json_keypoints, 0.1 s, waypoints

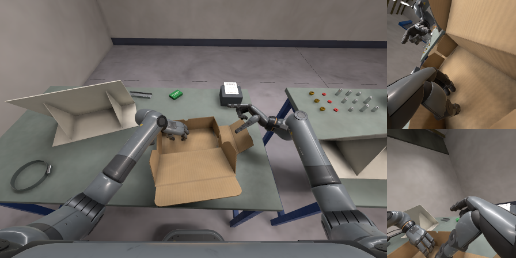R 576 -177 159, -7 94 -34, 89 21 41, 70, tips 17 -13 122, 29 103 124, 6 44 75, -13 40 66. L 566 76 20, 22 0 -98, -12 99 -2, 30, tips 17 -23 124, 25 -68 124, 6 -70 125, -15 -70 121. Base. Head 0 52. Camera 123 -1 660, 62 0 -79, 0 -100 0
{"right": {"points": [583.8, -289.6, 199.4, 535.4, -186.4, 140.7, 615.7, -167.4, 177.3], "thumb": [17.0, -13.1, 121.8], "index": [28.8, 103.1, 124.5], "middle": [5.6, 44.2, 75.0], "ring": [-13.1, 39.9, 66.4]}, "left": {"points": [540.0, 76.0, 137.5, 563.2, 101.2, 19.8, 569.3, 51.7, 21.0], "thumb": [16.5, -23.0, 123.8], "index": [25.5, -68.4, 124.1], "middle": [5.6, -70.2, 124.6], "ring": [-14.7, -70.1, 120.8]}, "base": [0.0, 0.0, 0.000], "head": [-0.001, 0.908]}

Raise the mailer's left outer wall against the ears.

{"right": {"points": [589.0, -307.5, 215.3, 548.4, -217.5, 133.7, 614.5, -185.6, 185.4], "thumb": [15.5, -11.6, 122.4], "index": [29.4, 105.1, 123.7], "middle": [5.6, 44.3, 75.0], "ring": [-13.2, 39.9, 66.5]}, "left": {"points": [540.4, 77.6, 128.8, 562.7, 104.2, 11.2, 568.9, 54.2, 11.9], "thumb": [17.5, -24.0, 122.8], "index": [25.5, -72.4, 126.1], "middle": [5.6, -69.4, 124.5], "ring": [-14.6, -70.2, 120.7]}, "head": [-0.004, 0.907]}
